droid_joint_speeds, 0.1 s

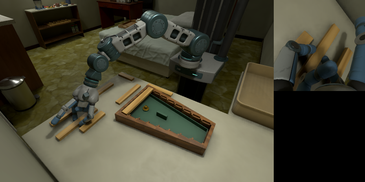R joints -19 48 57 64 -21 24 72, 826 -155 19, 61 4 -79, 6 -100 0, 23, tips 0 -24 157, 107 0 151, 0 19 159, 23 0 98. Torso joints 499. Base. Camera 973 308 507, -59 -51 -63, -64 76 -1

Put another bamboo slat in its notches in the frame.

[-0.12, 0.14, -0.34, 0.23, -0.03, 0.11, 0.03, 0.95, 0.000, 0.000, 0.000, 0.000, 0.000, 0.000, 0.000, 0.000, 0.000, 0.000, 0.000, 0.000, 0.000, 0.000, 0.000, 0.00]
